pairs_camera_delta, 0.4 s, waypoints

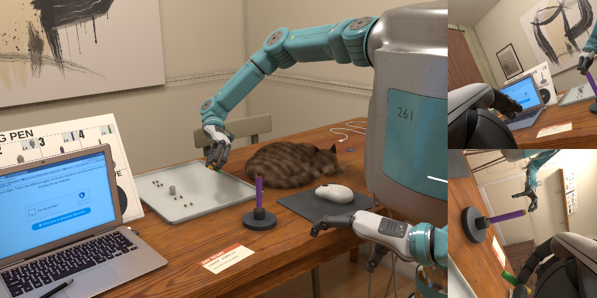R -34 61 1202, -32 92 -24, 44 -8 -89, 0, tips 18 37 105, 20 54 108, 7 45 63. L 218 178 787, -36 55 75, 80 59 -5, 96, tips 15 12 123, 21 -106 124, 4 -106 125. Base. Camera 535, -4 -95 -31

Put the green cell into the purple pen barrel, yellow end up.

R: position x=+45 y=-19 z=-54 rotation rx=-14.8 ry=-22.8 rz=+8.2 grip=+1 thumb thumb_x=+1 thumb_y=+8 thumb_z=-4 index index_x=+0 index_y=-7 index_z=-5 middle middle_x=+0 middle_y=+0 middle_z=+0 | L: position x=+0 y=+0 z=+0 | base forward=+0 left=+0 turn_left=+0.0
